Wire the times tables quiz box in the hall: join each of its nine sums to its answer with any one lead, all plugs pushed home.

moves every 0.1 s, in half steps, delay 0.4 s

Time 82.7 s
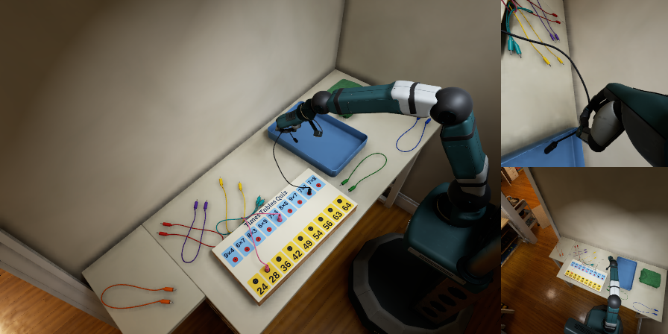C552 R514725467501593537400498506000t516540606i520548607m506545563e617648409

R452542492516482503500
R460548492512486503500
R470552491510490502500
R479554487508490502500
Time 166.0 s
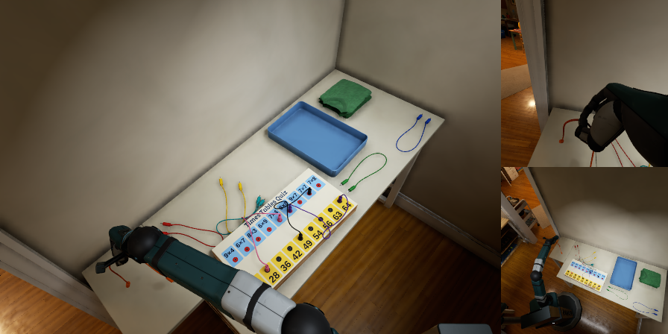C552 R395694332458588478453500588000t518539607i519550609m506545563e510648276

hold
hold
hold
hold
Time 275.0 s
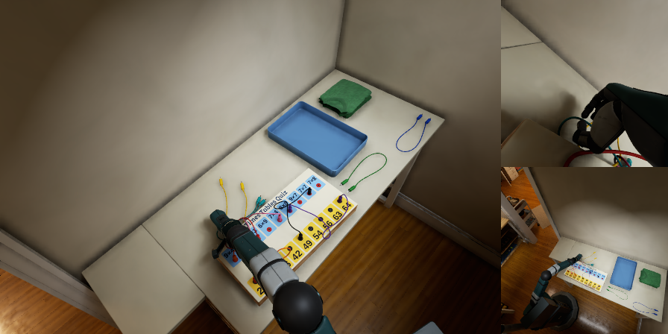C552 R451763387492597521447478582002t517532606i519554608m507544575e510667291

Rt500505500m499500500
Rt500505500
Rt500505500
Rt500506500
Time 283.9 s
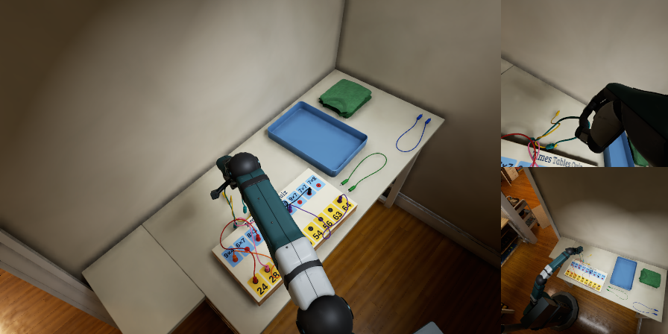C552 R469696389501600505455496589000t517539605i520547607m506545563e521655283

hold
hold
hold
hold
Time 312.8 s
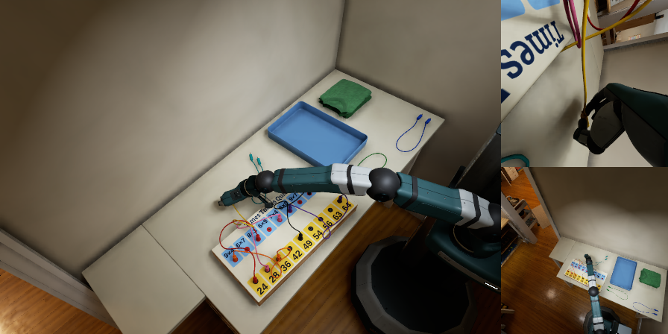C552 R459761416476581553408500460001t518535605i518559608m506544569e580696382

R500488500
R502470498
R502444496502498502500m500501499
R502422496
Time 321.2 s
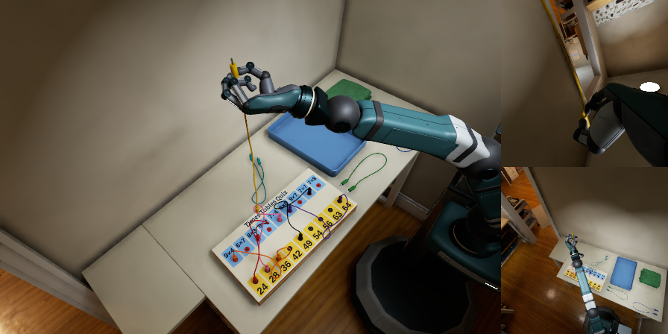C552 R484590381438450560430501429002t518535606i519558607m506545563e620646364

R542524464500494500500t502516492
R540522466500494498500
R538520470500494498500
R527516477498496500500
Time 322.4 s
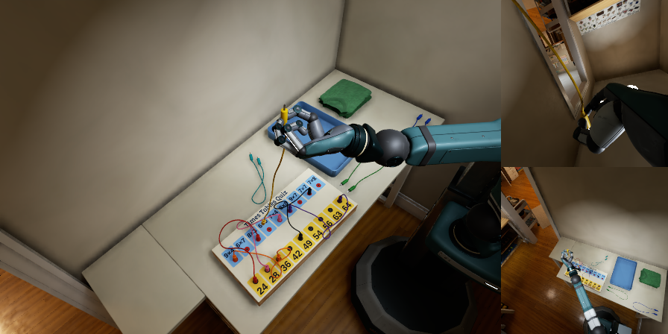C552 R505602362431450553439501421001t519536606i518558607m506545563e648638361

hold
hold
hold
hold
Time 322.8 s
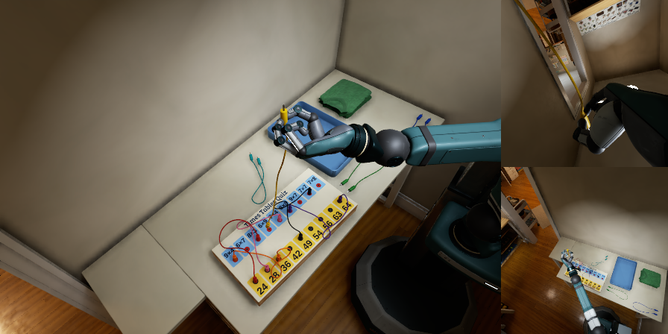C552 R505602362431450553439501421002t519535606i519558607m506545562e648638361

hold
hold
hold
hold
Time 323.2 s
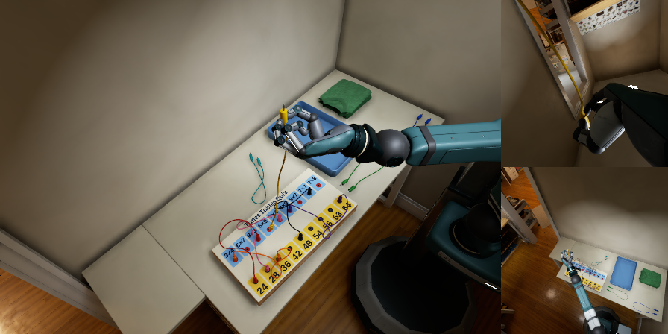C552 R505602362431450553439501421002t519535606i519558607m506545562e648638361

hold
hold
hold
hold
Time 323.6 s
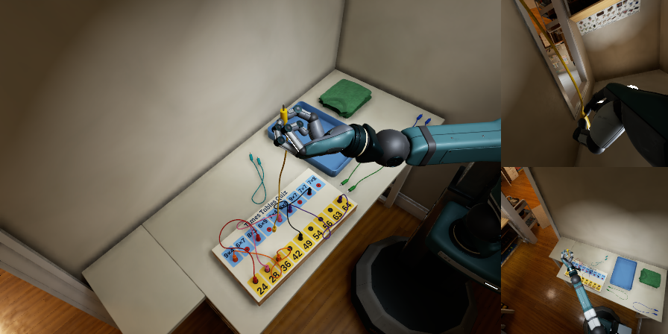C552 R505602362431450553439501421002t519535606i519558607m506545562e648638361

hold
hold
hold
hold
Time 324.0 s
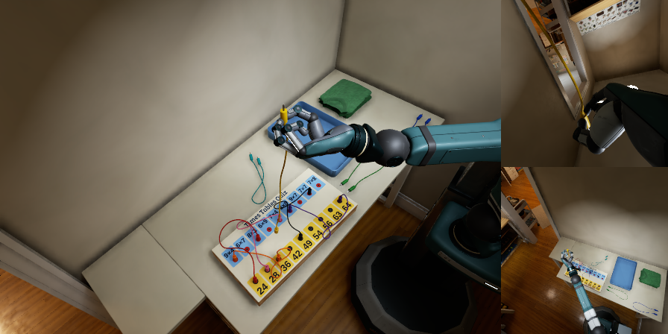C552 R505602362431450553439501421002t519535606i519558607m506545562e648638361

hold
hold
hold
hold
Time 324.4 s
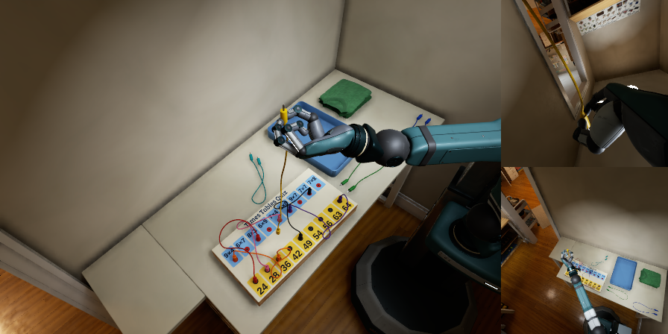C552 R505602362431450553439501421002t519535606i519558607m506545562e648638361

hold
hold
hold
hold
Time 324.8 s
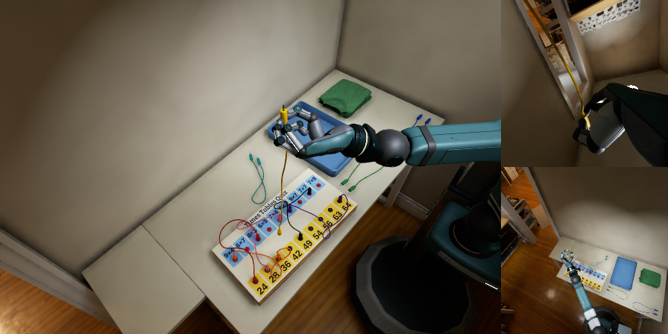C552 R505602362431450553439501421002t519535606i519558607m506545562e648638361

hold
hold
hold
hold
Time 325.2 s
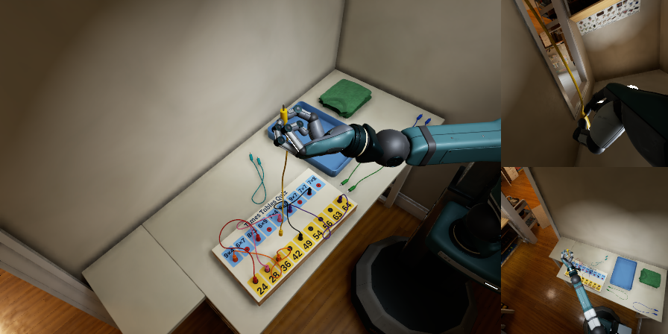C552 R505602362431450553439501421002t519535606i519558607m506545562e648638361

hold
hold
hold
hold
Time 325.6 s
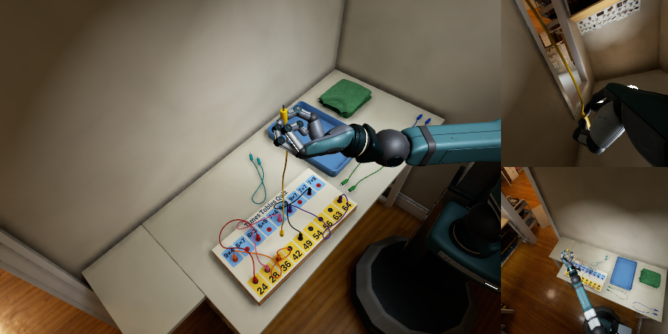C552 R505602362431450553439501421002t519535606i519558607m506545562e648638361

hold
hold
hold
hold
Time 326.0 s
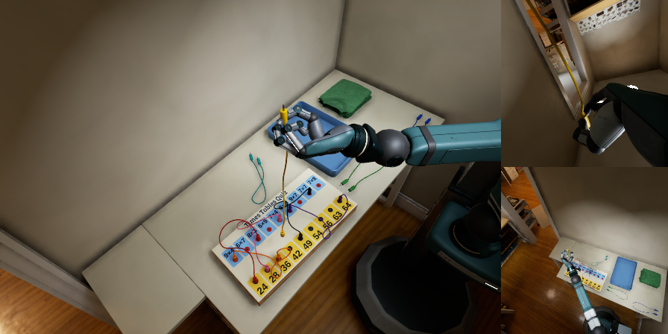C552 R505602362431450553439501421002t519535606i519558607m506545562e648638361

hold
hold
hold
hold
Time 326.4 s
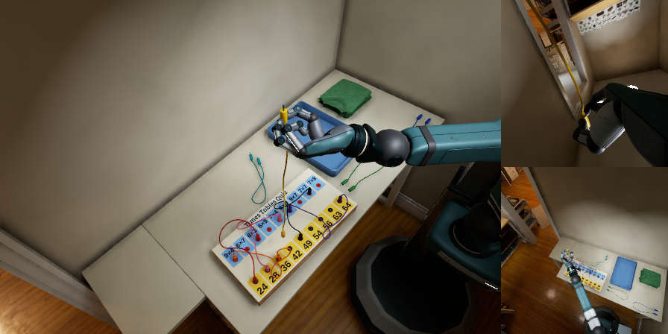C552 R505602362431450553439501421002t519535606i519558607m506545562e648638361

R498500502
R496500506500502500500
R491500512
R489498515500504502500
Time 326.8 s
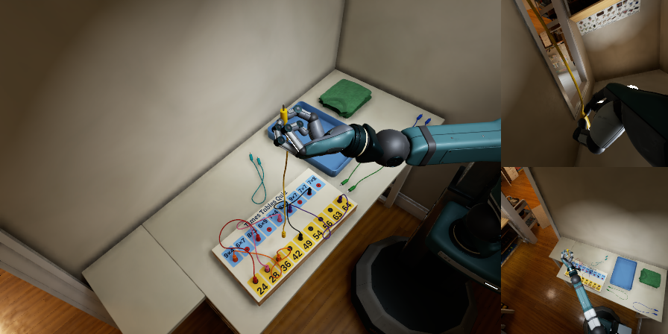C552 R505602362431450553439501421002t519535606i519558607m506545562e648638361

R483498523500504502500
R478500531500506502500
R472500539500508502500
R470498547500510502500
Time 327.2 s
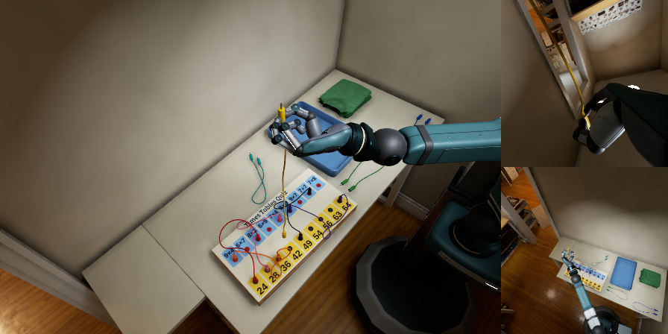C552 R504602364432450553438501422002t519535606i519558607m506545562e647638361

R465500554500510502500
R461500562500512502500
R460498572500512502500t500507496m500500501
R460500580500514504500
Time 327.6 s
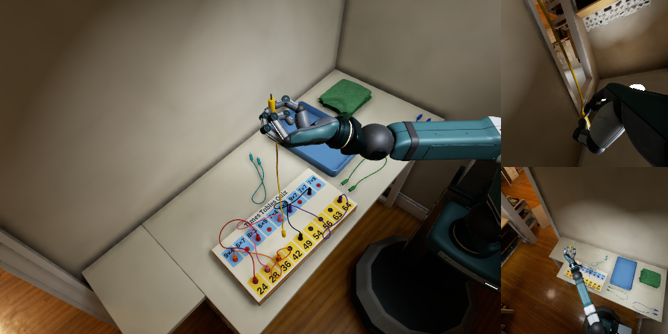C552 R499602371435449557434500425002t519535606i519558607m506545562e642638362

R460504586502514504500t500509496i501490494
R458508588502514504500t500511495i502488493
R456514588500514504500t501513494i503487492
R456520586500512504500t501514493i503485491
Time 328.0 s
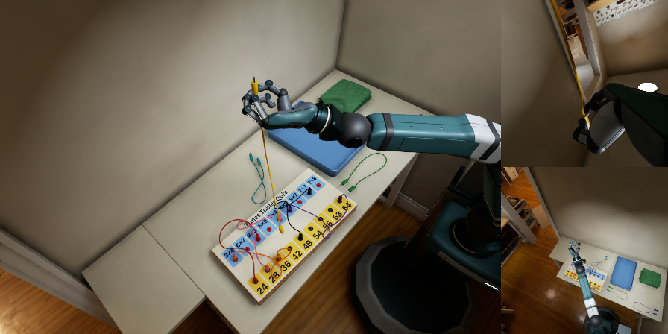C552 R491601386441448562428499431002t519535606i519558607m506545562e632641364

R456526582500512504500t501516491i504484489
R458530578502510504500
R461534570502510502500t501517491i504483489
R463540564500508502500
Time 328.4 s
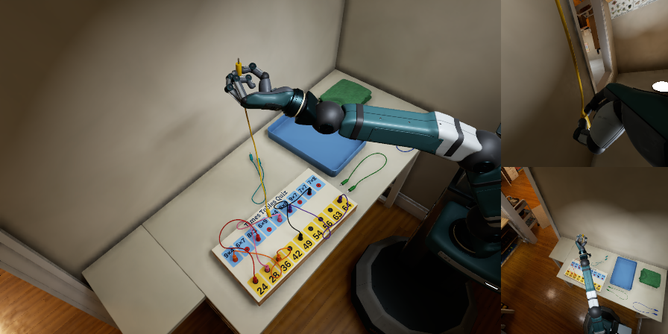C552 R482604405449446567421498439001t518535606i518558607m506545563e619647369

R465542556500506504500
R468544548502506502500t501513494i503486491m500500499
R472544541502506502500t500509496i502489494
R478544533t500507497i502491495
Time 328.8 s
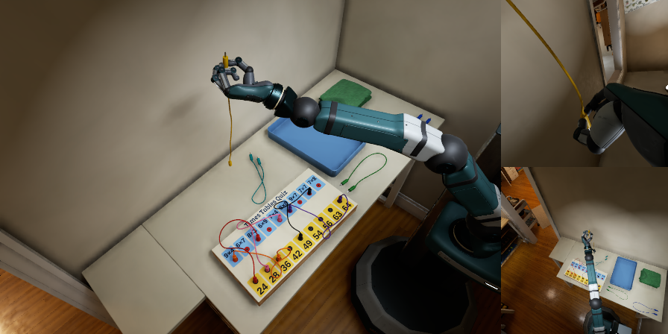C552 R473610421455445570417497445001t518535606i518557607m506545563e606656376

R479544523500502502500
R477542515
R477540511
R482534507
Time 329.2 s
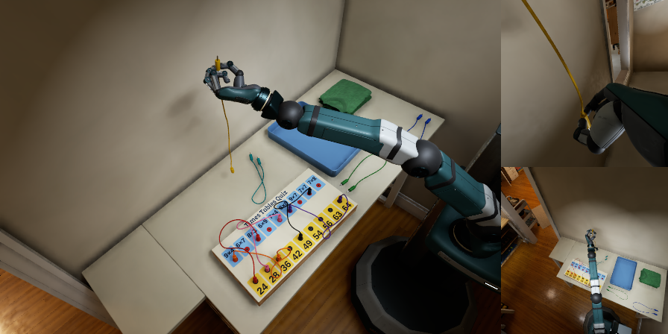C552 R467620432459444572415495448001t518535606i518557608m506545562e597666381

R486530505
R488526503
R490518504
R492514502
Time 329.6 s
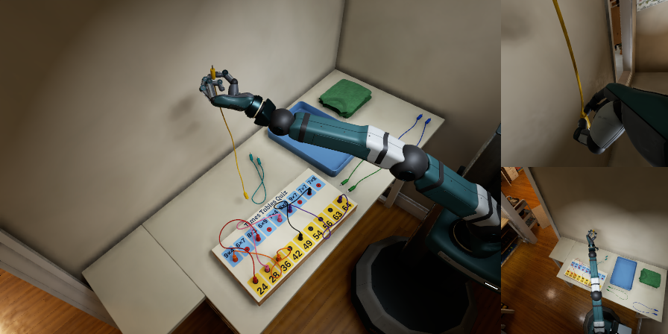C552 R462629435460444572414495449001t518535606i519557608m506545562e592674384

R494508502
R498504500
R500502500
hold
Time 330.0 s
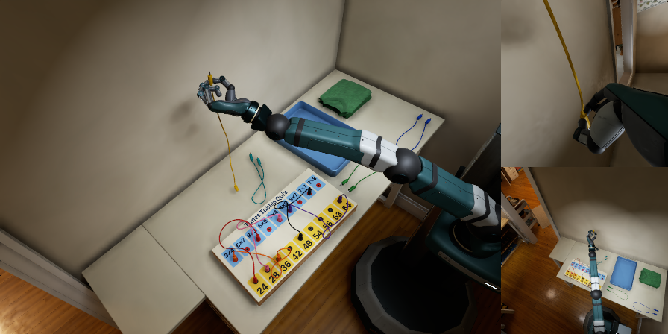C552 R459634436460443572414495449001t518535606i519557608m506545562e589678385

hold
hold
hold
hold
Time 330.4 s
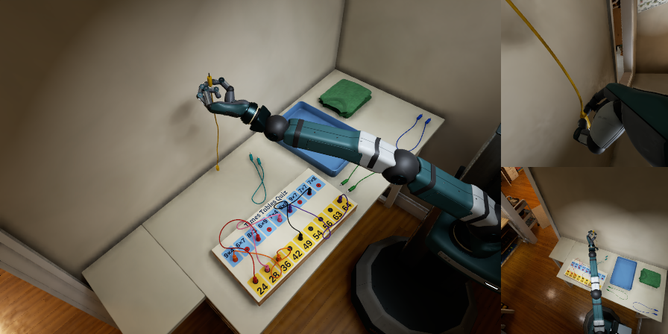C552 R459635436460443572414495449001t518535606i519557608m506545562e588679385

R498510500
R494526498
R490550494500498500500
R490570490496496500500
